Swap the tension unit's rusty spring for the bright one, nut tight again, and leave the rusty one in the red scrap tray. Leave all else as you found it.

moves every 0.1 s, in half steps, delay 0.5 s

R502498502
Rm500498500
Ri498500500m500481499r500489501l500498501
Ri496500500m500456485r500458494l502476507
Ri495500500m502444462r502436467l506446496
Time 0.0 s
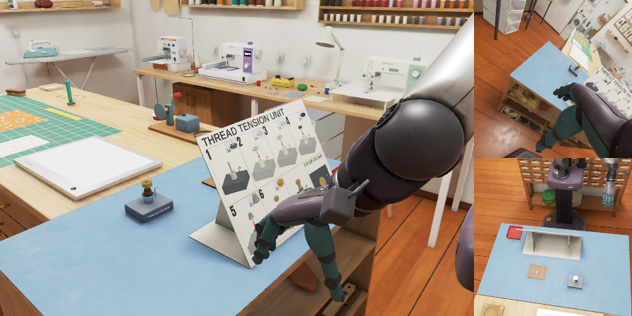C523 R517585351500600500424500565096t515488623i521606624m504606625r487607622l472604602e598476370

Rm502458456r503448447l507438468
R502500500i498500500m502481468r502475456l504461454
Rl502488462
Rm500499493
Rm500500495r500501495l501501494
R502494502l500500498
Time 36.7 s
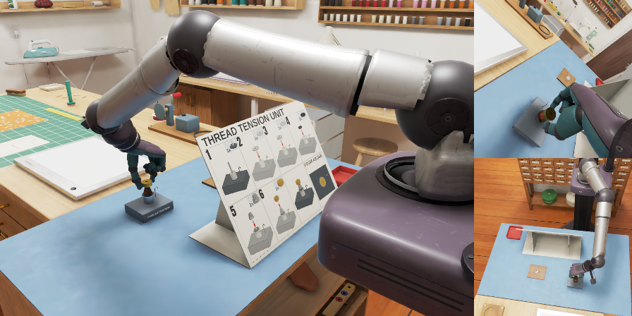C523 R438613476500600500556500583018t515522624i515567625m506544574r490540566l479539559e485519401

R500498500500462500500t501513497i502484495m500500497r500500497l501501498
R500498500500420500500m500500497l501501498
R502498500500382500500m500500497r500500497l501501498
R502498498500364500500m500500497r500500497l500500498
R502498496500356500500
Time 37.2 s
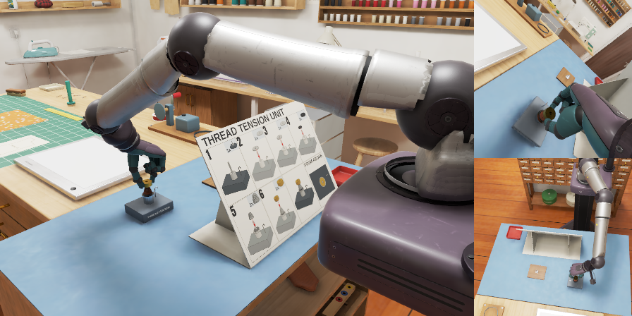C523 R439613476500600500556500583011t515529623i515565625m507544571r490540563l479539557e485519401

R502500496500356502500t501514496i502486496m500500497r500501497l500500498
R502500494500366502500
R502500494500380502500
R502502494500392502500m500501498r500501499l500501499
R502500494498398504500e675538687
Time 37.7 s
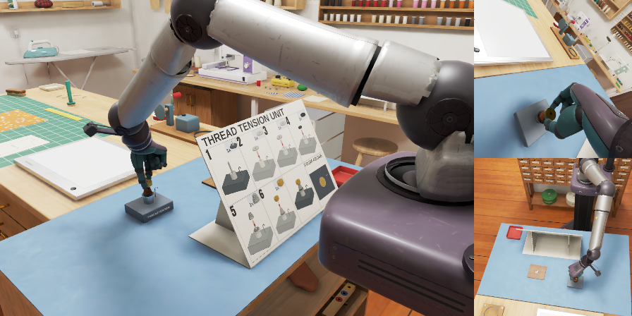C523 R438613477501600499492501600011t515528624i515564625m507544567r490540559l479540554e489504400

R500498496498402504500t501511497r500501499l500501499
R500494500498404504500
R500492502498400504500t503510498i503482495r499502499
R500492504498394504500
R502492504496384504500
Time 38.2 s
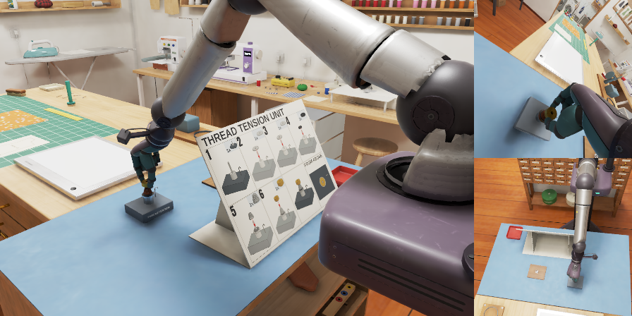C523 R438614476502600500422502563010t514531623i515566625m507545563r490541557l478541552e512497428

R504494504496374504500t504514496i503486495
R506496502496376504500t501510498i501493498
R506496500496402504500t498503499i500499500
R506498498496440504500t496499499i499503500
R506498498496478502500t496497499i499505500
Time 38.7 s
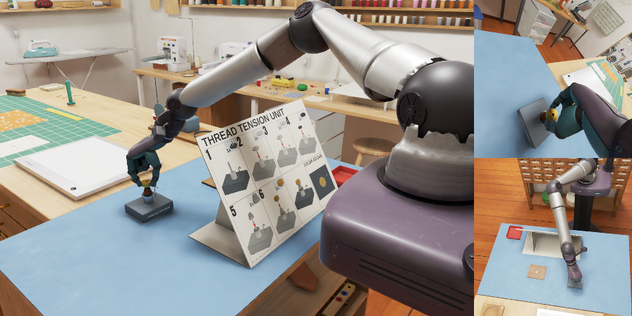C523 R438614476502600501400502500012t515527624i515562625m507545563r490543556l478542551e539523452

R506500496496516500500t497495500i499508500m500500502r500499501l500499501
R504498498498560498500t499495500i500507500r500499502l500499504
R504498498500596498500t500498500m500498507r500498506l500499503
R504498498500614500500t501500500m500498508r500499504l501498506
R504500496500616502500m500499507r500499506l501500503
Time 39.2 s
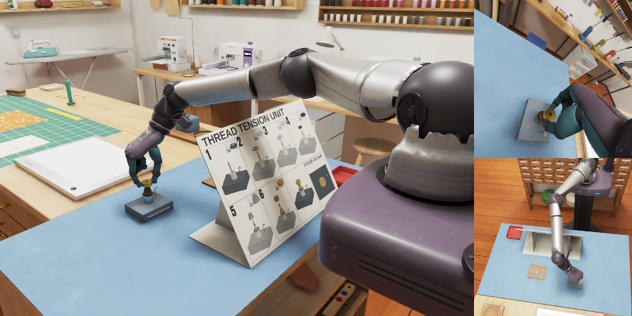C523 R438613476500600501416500445016t515524624i515565625m507545563r490543556l478542551e533540450

R504502496500610504500m499501505r500499505l500501503
R504502496500602502500l500500502
R506500498500596502500r500500502e363358392
R506494502500594502500m500500501
R504490504502594502500l501500501e330414336
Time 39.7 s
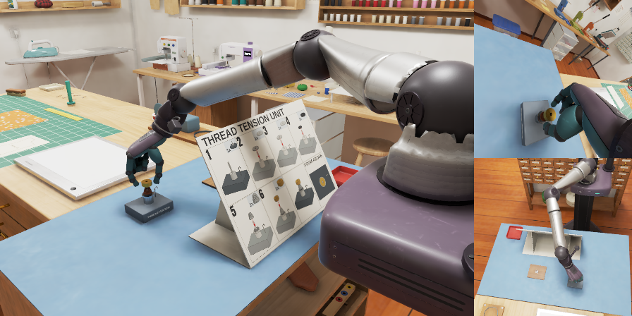C523 R438613476502600500400502496021t514521624i515572625m507543571r490541562l478539557e540525452

R502486506504596502500l501500501e331450322
R498486508504604502500e343488320
R498486506504618500500
R496486504504632500500
R496488502506640500500
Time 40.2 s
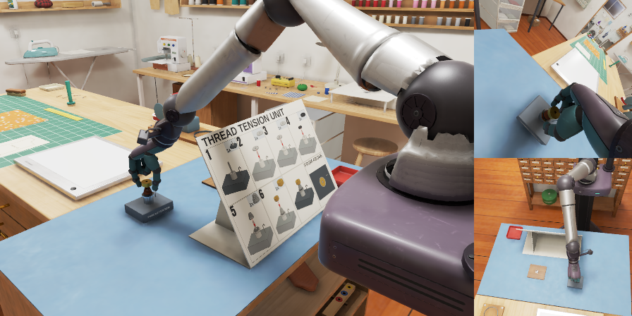C523 R439615475501600498418502557022t515521624i515573625m506543574r490540566l478539559e517499433

R496492498504644498500t500504500i499496500
R498496496504646498500
R500500492502630498500i500496500
R502502488500592498500t500498500i500496500
Ri500496500
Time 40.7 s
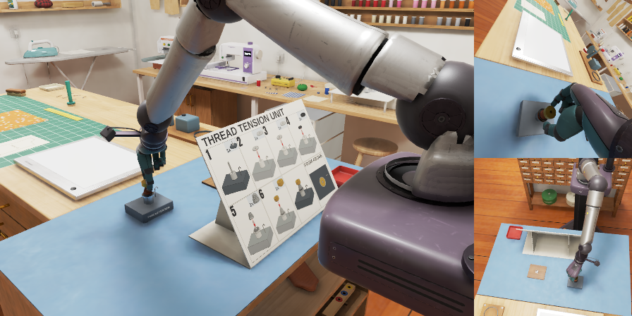C523 R439613477500600498482502598022t515521624i515573625m506543574r490540566l479539560e492501403

Ri500496500
Ri500495500
Rt501503500i501498500
Rt501508499i501493498m500500498r500500499l500500499
Rt502514498i502487496m500500497r500500497l500500497
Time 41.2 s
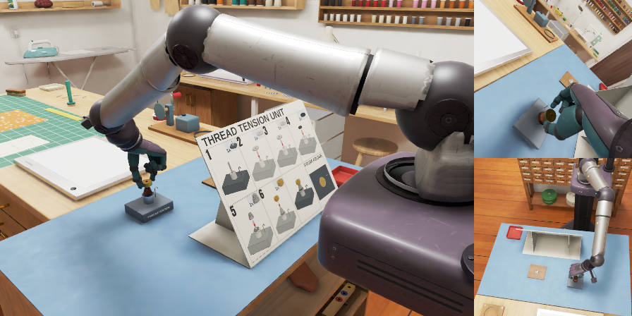C523 R438613477499600500554500584018t514522624i515567625m506543574r490540566l479539560e485518400

Rt501516496i502484494m500500497l501500497
Rt501512497m500500497r500500497
R502498500500472500500t501513497i502483495m500500497r500500497l501501498
R500498500500430500500m500500497l500500498e510436486
R500498500500392500500m500500497r500500497l500500498
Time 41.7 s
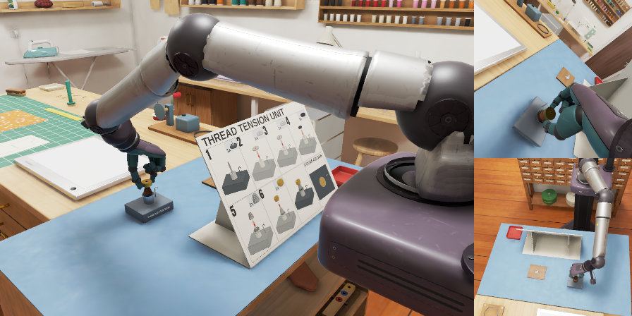C523 R439613476500600500557500582012t515527623i516565625m506544573r490540565l479539559e485520400

R500498498500368500500t500511497i502487496m500500497r500500497l500500498
R500498496500358500500t501510498i502489497m500500497l500501498
R502500494500354500500t501512497i502488497m500500497r500501497l500501498
R502500494500362502500t501513496i502486495m500500497l500501498
R502500494498376502500t501514496i503485495m500501498
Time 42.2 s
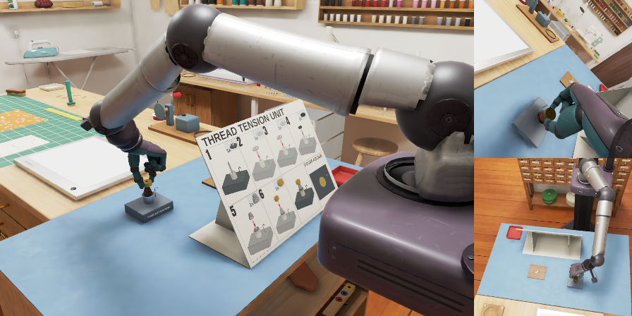C523 R438613477500600500533500594011t515528624i515564625m506544568r490540561l479540555e486512399

R502502494498388504500i503484495m500501498r500501499l500501499
R500500494498398504500t500511497e667526684
R500498496500402504500
R500496496500404504500r500502499e680606661
R500494500498402504500i503481494
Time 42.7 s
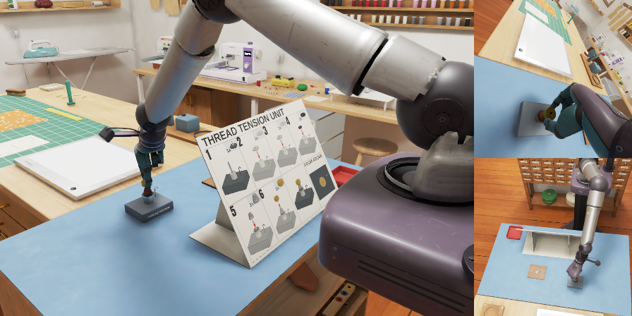C523 R438614477502600499446501584010t516529623i515565625m506544564r490541557l478541552e499497413

R500492502498396504500
R502492504496388504500t504512497i502483495
R504494504496378504500
R506494502496372504500t503512497i501490497
R506496500496394504500t499505499i501497499
